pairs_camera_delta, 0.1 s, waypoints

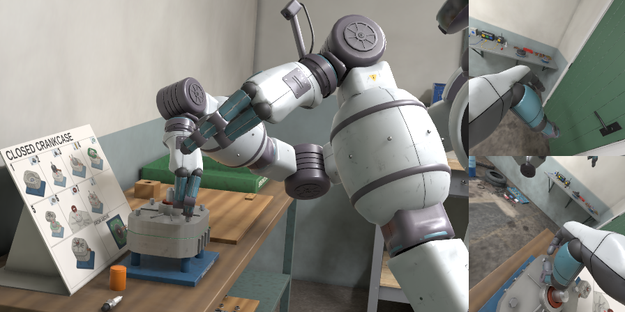R -98 119 1519, -7 98 17, 7 17 -98, 9, tips 24 37 133, 26 79 135, 9 54 93. L -44 -28 1008, -82 52 23, 14 -20 97, 68, tips 21 2 153, 21 -118 155, 9 -54 93. Base. Camera 1380, 7 -98 -17

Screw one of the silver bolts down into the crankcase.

R: position x=+0 y=+4 z=+0 rotation rx=-0.3 ry=+0.1 rz=+0.1 grip=-1 thumb thumb_x=+0 thumb_y=+0 thumb_z=+0 index index_x=+0 index_y=+1 index_z=+0 middle middle_x=-1 middle_y=+0 middle_z=+0 | L: position x=+0 y=+1 z=+1 rotation rx=+0.1 ry=+0.1 rz=+0.1 grip=-1 thumb thumb_x=+0 thumb_y=-1 thumb_z=+0 index index_x=+0 index_y=+1 index_z=+1 middle middle_x=+0 middle_y=+0 middle_z=+0 | base forward=+1 left=+0 turn_left=+0.0
